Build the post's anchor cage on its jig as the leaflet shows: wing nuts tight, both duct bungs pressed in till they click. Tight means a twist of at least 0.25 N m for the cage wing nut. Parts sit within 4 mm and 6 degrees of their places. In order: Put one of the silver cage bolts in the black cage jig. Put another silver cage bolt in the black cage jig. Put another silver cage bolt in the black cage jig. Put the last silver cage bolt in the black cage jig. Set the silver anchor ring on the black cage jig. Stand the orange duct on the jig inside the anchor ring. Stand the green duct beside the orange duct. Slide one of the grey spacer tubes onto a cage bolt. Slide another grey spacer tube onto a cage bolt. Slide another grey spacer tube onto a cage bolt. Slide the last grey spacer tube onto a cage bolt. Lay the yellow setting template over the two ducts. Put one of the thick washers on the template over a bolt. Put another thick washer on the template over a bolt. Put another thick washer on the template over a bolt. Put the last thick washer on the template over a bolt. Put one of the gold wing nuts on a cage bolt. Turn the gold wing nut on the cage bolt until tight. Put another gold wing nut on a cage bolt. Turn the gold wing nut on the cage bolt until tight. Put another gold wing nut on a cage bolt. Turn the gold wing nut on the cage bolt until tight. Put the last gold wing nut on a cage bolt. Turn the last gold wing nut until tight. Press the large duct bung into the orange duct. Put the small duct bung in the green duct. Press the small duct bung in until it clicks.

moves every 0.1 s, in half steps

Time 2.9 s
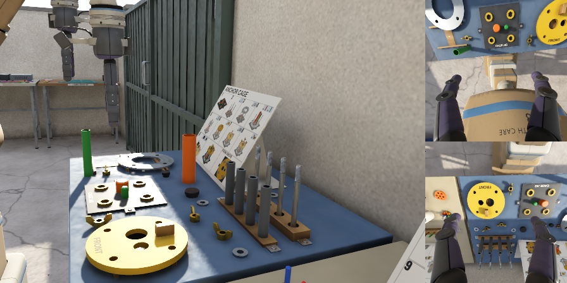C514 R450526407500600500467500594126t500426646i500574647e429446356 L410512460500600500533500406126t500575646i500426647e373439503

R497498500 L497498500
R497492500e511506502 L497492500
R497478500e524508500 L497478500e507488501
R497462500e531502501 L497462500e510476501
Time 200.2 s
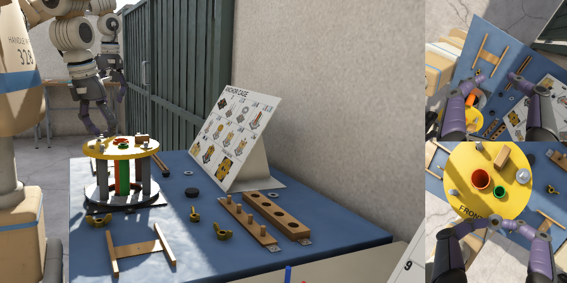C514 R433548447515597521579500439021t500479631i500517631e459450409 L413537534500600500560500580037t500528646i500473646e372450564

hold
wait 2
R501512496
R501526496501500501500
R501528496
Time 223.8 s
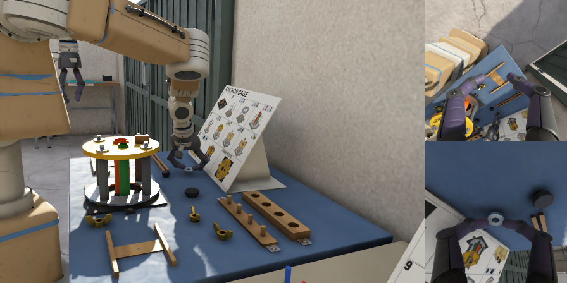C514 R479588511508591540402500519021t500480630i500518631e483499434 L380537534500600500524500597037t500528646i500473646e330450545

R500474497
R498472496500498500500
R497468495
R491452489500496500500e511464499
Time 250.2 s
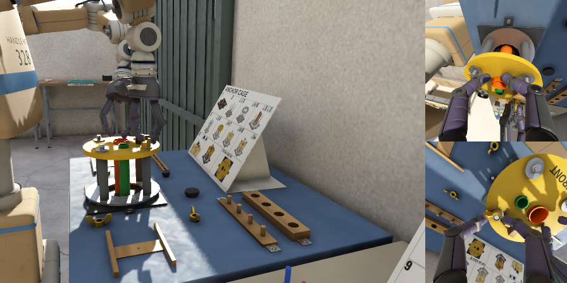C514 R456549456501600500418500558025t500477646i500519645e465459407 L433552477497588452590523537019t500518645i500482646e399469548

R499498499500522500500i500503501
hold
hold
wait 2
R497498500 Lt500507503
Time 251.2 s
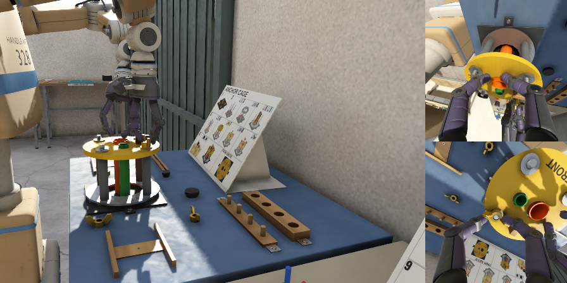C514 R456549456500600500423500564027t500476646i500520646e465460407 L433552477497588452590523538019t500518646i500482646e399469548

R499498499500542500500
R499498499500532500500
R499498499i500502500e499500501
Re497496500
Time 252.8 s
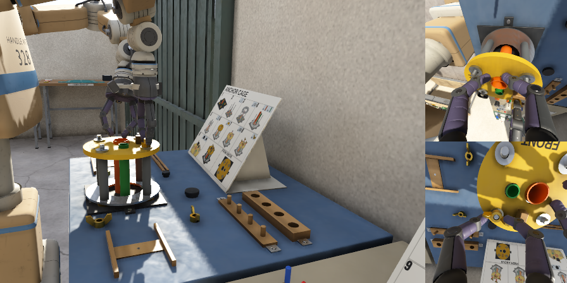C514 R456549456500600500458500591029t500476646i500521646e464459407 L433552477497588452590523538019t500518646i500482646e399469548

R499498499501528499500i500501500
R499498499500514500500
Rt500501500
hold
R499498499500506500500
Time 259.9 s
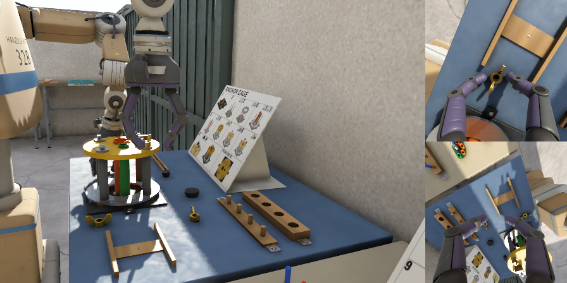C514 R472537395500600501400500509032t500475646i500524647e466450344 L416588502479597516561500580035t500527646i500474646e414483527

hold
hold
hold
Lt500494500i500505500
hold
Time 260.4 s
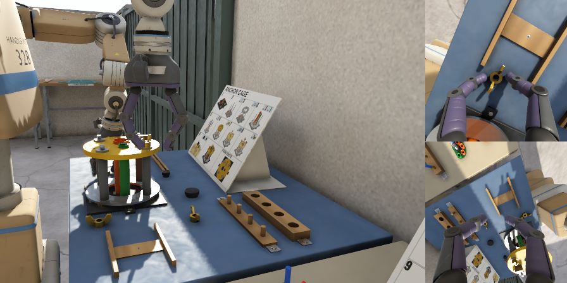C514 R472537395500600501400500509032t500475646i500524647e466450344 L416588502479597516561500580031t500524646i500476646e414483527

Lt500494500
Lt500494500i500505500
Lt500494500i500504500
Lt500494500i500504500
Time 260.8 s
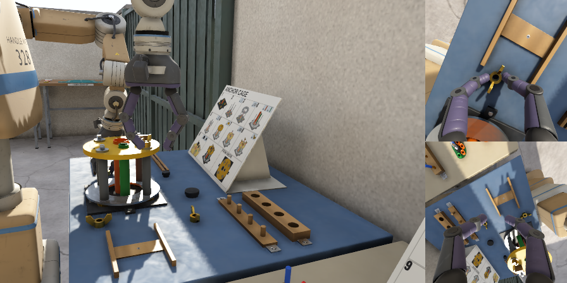C514 R472537395500600501400500509032t500475646i500524647e466450344 L416588502479597516560500580019t500517647i500481647e414483527

Lt500499499i500501500
Lt500494497i500509497
Lt500488495i500518493
Lt500483493i500524489
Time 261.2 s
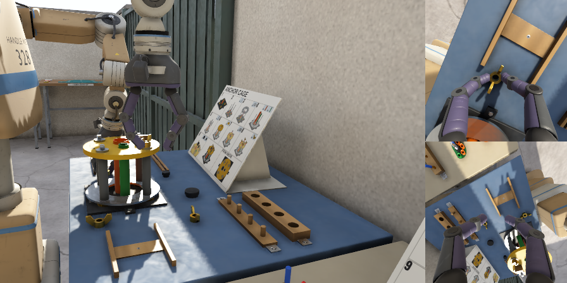C514 R472537395500600501400500509032t500475646i500524647e466450344 L416588502479597516560500580016t500516646i500483646e414483527

L497486500t500484493
L497468500t500489496i500516494e501472501
L493448496500490500500t500493498i500510497e496458507
L484430485500476500500
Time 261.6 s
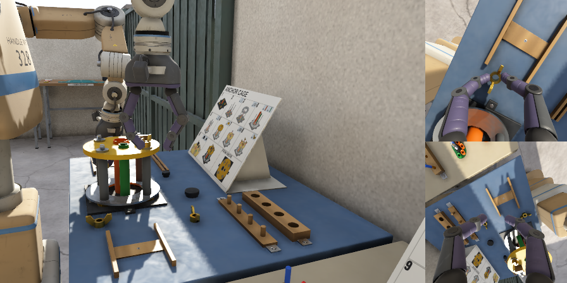C514 R472537395500600501400500509032t500475646i500524647e466450344 L415580502479597515556500583016t500516646i500483646e414478528

L478416470500462500500t500491497i500513496
L473408455500448500500t500489496i500516494
L475410441499440501500t500488495i500518493
L483412432499434501500t500486494i500520491
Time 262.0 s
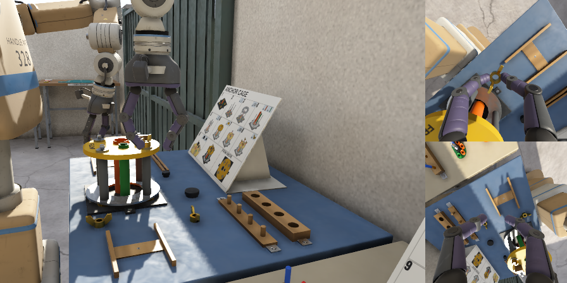C514 R472537395500600501400500509032t500475646i500524647e466450344 L410561491476597506521500598016t500515646i500483646e411468530

L500412425499430501500t500485493i500522490e493446483
L518418425499432501500t500484493i500523489e495442472
L535430430499440501500i500523490e500458470
L542450444499454501500e504478471
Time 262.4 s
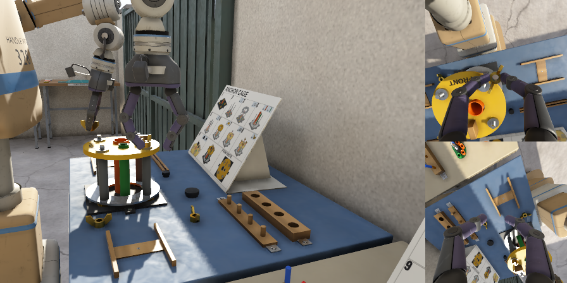C514 R472537395500600501400500509032t500475646i500524647e466450344 L416546475475597494475499597015t500515646i500483646e410457526

L542470462499468501500e508494473
L532490475499478501500
L519500487499488499500
L508502497t500487495i500520492
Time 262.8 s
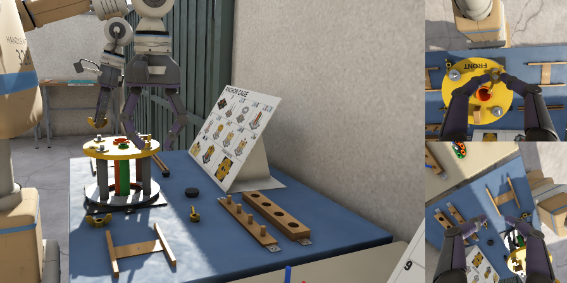C514 R472537396500600501400500509032t500475646i500524647e466450345 L422544470476597490462500592015t500515646i500483646e412457521

L500500500499498499500t500492497i500513496
L497498500t500494498i500510497
hold
Li500511496
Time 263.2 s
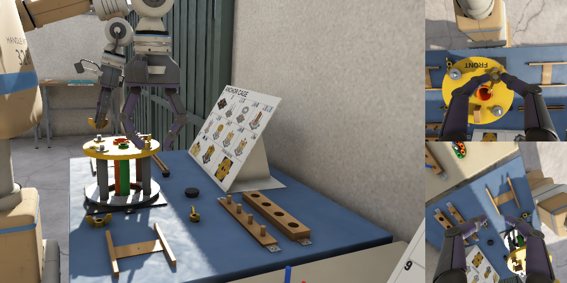C514 R472537395500600501400500509032t500475646i500524647e466450345 L423544470476597490461500592016t500516646i500482647e412457521

Lt500493497
L496504502
L495514503
L496520504
L497518503
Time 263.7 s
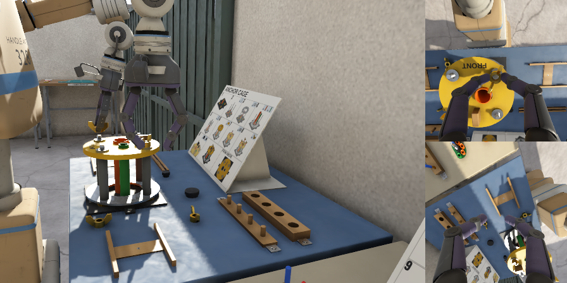C514 R472537395500600501400500509032t500475646i500524647e466450344 L422547471476597490461500592016t500516646i500482646e413459522

L496516502500500500500
L496514502
L496510502
L497504500
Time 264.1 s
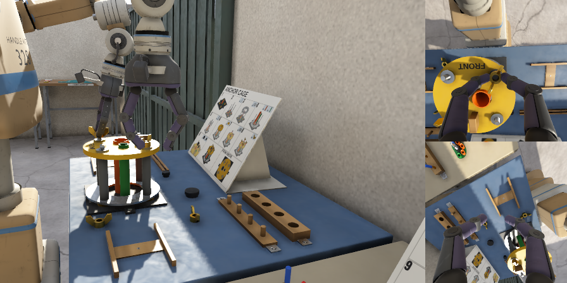C514 R472537395500600501400500509032t500475646i500524647e466450344 L422550471476596490461500592016t500516646i500483646e413461522

Lt500492497i500512496
Lt500490497i500514495
Lt500488496i500516494
Lt500494498i500508497
Lt500501500i500500501
Lt500503500i500498500
Lt500504500i500496500
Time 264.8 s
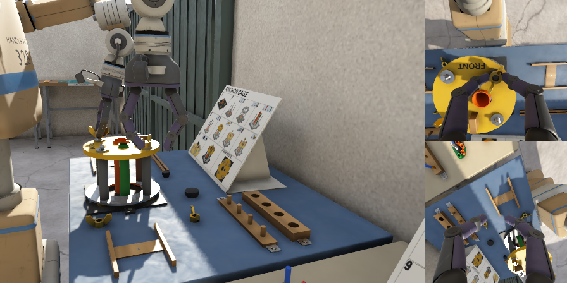C514 R472537395500600501400500509032t500475646i500524647e466450345 L422550471476597490461500592020t500518646i500481646e413462522

L496500502t500511500i500490500
Lt500515500i500485500
Lt500511500i500490500
hold
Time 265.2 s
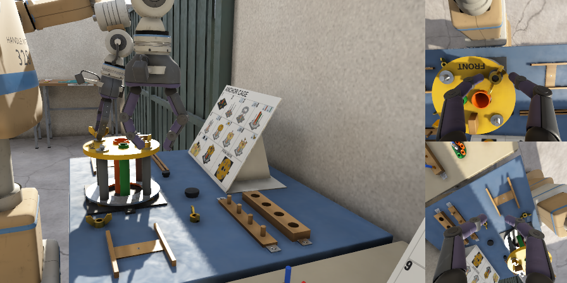C514 R472537395500600501400500509032t500475646i500524647e466450345 L422551471476597490461500592046t500532646i500469646e413462522

hold
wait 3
L497496500499512499500
L497494500497534495500
L496494499496554489500
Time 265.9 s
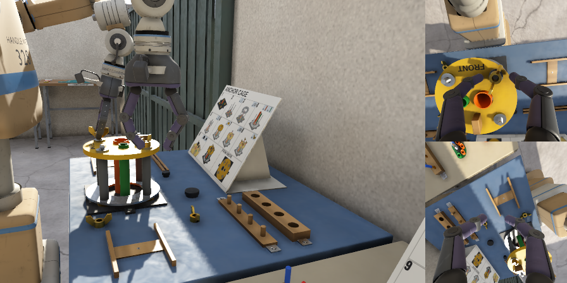C514 R472537396500600501400500509032t500475646i500524647e466450344 L422550471476597491472502596047t500532646i500468646e413461520

L496494499496568486500
L496492499496576486500e497468473
L496492499495578485500e494468476
L496492499493578486500e493474483
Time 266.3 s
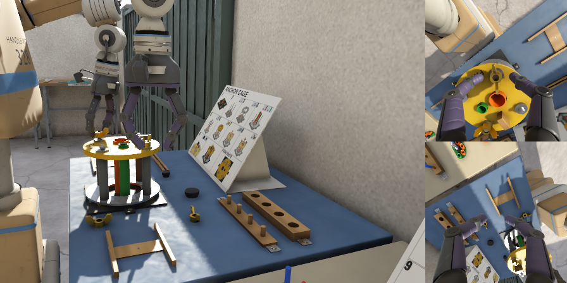C514 R472537395500600501400500509032t500475646i500524647e466450345 L422549470484599499525505597047t500532646i500468646e413455516

L496492499495578488500e492476488
L496492499495578485500
L494492500495578485500
L493492486495568488500
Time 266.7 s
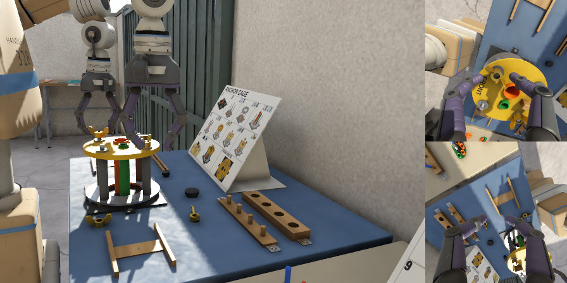C514 R472537395500600501400500509032t500475646i500524647e466450345 L422548470495600501575503567047t500532646i500468646e411450514

L493494462495554490500
L481496449498536493500
L464496453498516496500
L450498469
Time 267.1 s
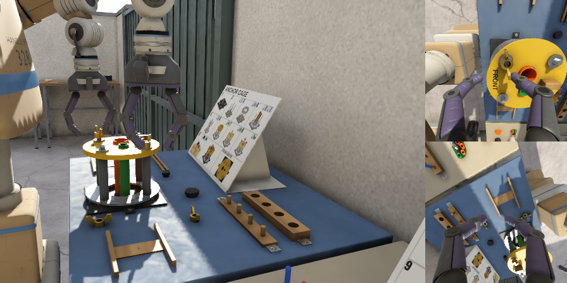C514 R472537395500600501400500509032t500475646i500524647e466450344 L419547461500600500590499543049t500534646i500468646e412448507

L442498494e497492492
L446498522t500497499
L459498544
L479500554t500496499
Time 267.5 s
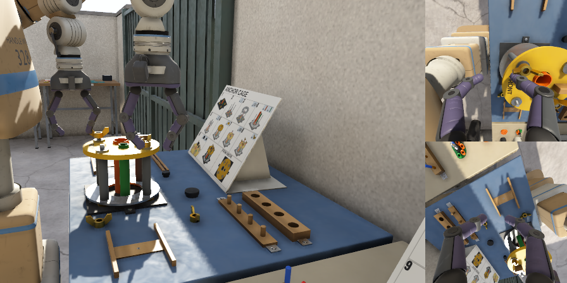C514 R472537395500600501400500509032t500475646i500524647e466450345 L409547464501600500590499543048t500533646i500468646e410447509

L505500558
L528500546
L547498528
L554498505t500503501
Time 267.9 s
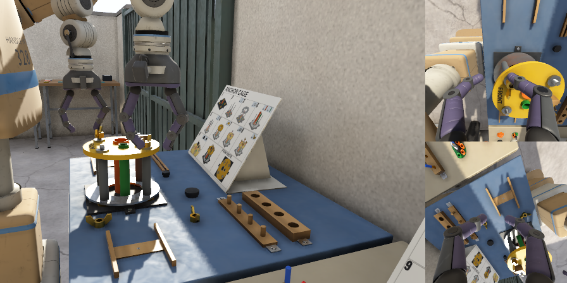C514 R472537396500600501400500509032t500475646i500524647e466450345 L414548473500600500590500543043t500528645i500468646e409448518

L548498479t500504501
L531500458t500505501
L512498444t500505501
L488498447
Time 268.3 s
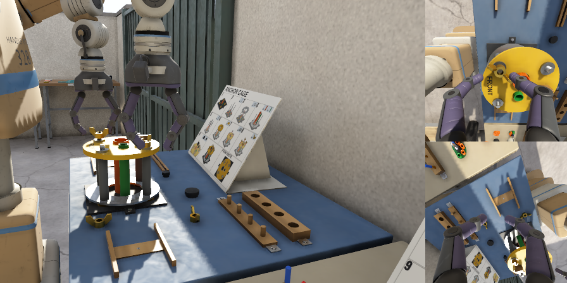C514 R472537395500600501400500509032t500475646i500524647e466450344 L422548466500600500590500544048t500534646i500468646e411449511

L465498455
L447498475e500494476
L439498500t500498500
L446498525t500496499
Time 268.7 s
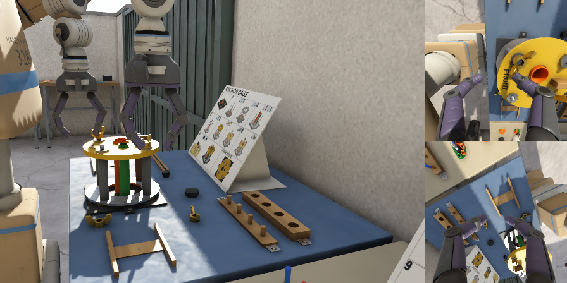C514 R472537395500600501400500509032t500475646i500524647e466450345 L413548460501600500590499543051t500537647i500468646e412448506

L462498543
L485500553t500495499
L508500558t500496500
L531500546
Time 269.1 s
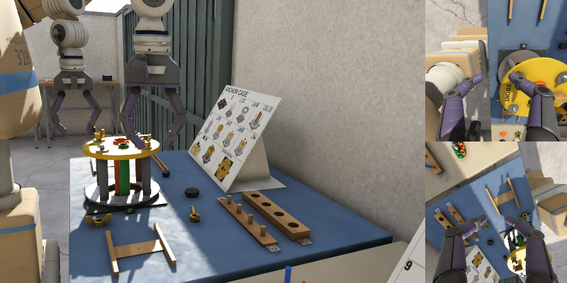C514 R472537396500600501400500509032t500475646i500524647e466450345 L409548470501600500590500543045t500530646i500468646e410448516

L548498527
L552498501t500503501
L547498474t500505501
L531498456t500505501
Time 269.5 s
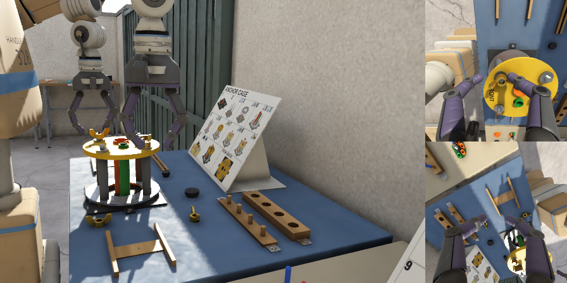C514 R472537396500600501400500509032t500475646i500524647e466450344 L420548471500600500590500544044t500529646i500468646e410450517

L509498444t500505500
L484498446e510500450
L461498457e503496460
L446498479e500496482
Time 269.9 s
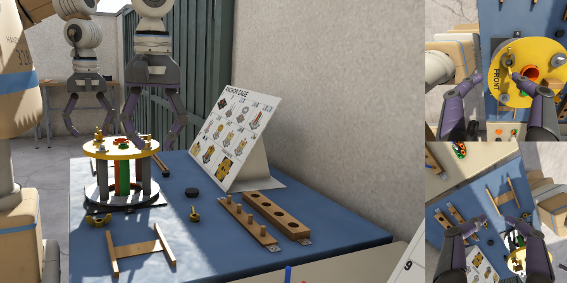C514 R472537395500600501400500509032t500475646i500524647e466450345 L418548461500600500590499544051t500536646i500468646e412450506

L441498504t500497500e497496500
L449500527
L465500546t500495499
L488498556t500495499
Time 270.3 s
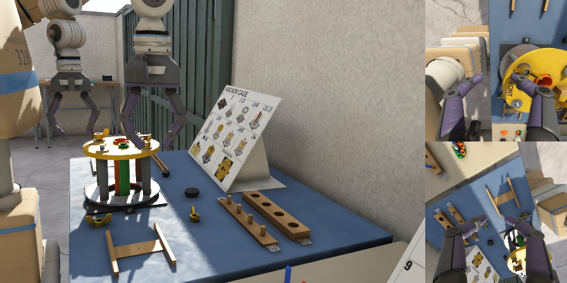C514 R472537395500600501400500509032t500475646i500524647e466450345 L409548465501600500590499543049t500534646i500468646e411449510

L512498556
L534500543
L550500522
L554498497t500503501
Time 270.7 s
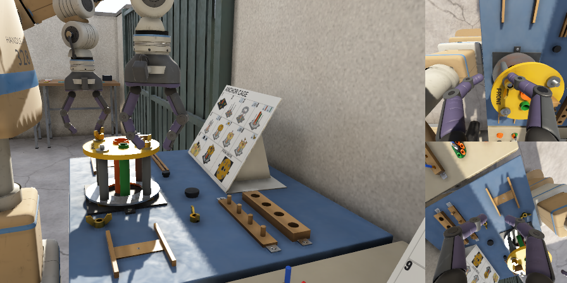C514 R472537396500600501400500509032t500475646i500524647e466450345 L415549473500600500590500543043t500529645i500468646e409450519

L546498472t500504501
L527498454t500504501
L504498445t500504501
L480498447
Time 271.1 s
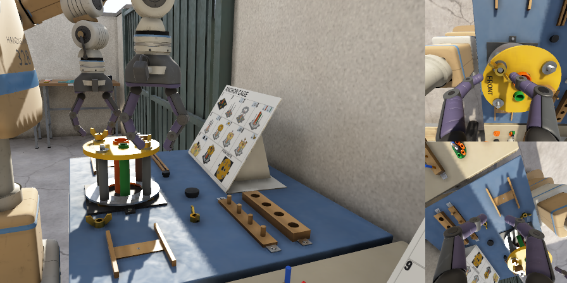C514 R472537395500600501400500509032t500475646i500524647e466450344 L421549465500600500590500544048t500534646i500468646e412451511

R496496502 L458498460
L446498482500500500500e500494482
L441500506e497492503
L449500530t500497499e494496524
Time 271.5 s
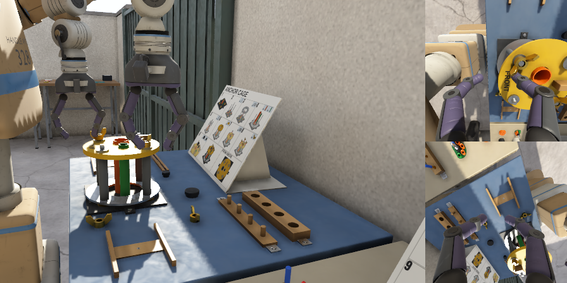C514 R472537395500600501400500509032t500475646i500524647e466450345 L412549461500600500590499544051t500536647i500468646e413450506

L468498549t500496499e491498546
L492498557t500495499e488498553
L516498557
L536500540
